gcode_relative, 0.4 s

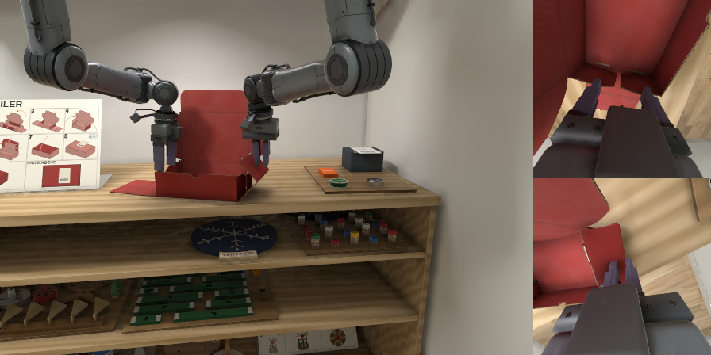R 362 -160 102, 21 -3 -98, -25 -97 -2, 14. L 426 127 82, 2 7 -100, -98 21 -1, 73. Base. Camera -718 -128 324, 97 -4 -24, -4 -100 0

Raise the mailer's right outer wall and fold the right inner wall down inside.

T1 G91 G1 X0.6 Y2.5 Z4.8 A-1.3 B0.4 C0.0 S76.0
T2 G91 G1 X-0.4 Y0.3 Z0.1 A0.0 B0.0 C0.0 S73.7
